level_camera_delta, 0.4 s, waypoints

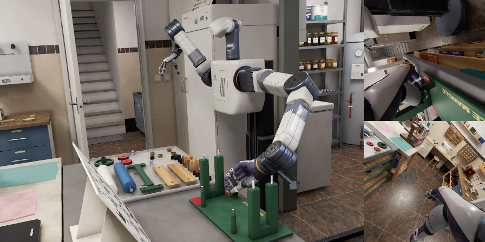R -87 123 2203, 0 100 0, -93 0 -36, 96, tips 15 -12 123, 21 106 124, 4 106 125, -13 107 122, -28 104 102. L 143 462 1020, -79 61 0, -12 -16 -98, 0, tips 14 -42 123, 20 -54 125, 4 -43 121, -12 -47 122, -28 -49 110. Base. Camera 501, -1 20 98, 100 6 0

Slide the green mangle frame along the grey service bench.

R505499501500500500500 L503500500499499499501t499500500i500501500m500501500l500500500 B500500501
